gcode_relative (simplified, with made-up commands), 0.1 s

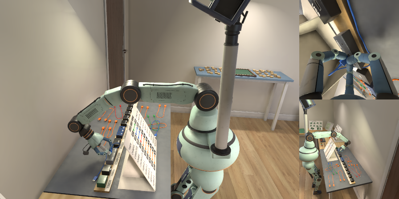R 475 62 45, -70 -1 -71, 40 -84 -37, 7, tips 0 -16 132, 2 1 124, -13 10 132. Base. Camera 207 1064 843, 5 -91 -41, -100 -8 4

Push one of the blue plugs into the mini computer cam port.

G91 G1 X0.0 Y0.2 Z-1.3 A0.0 B0.0 C0.0 S0.0
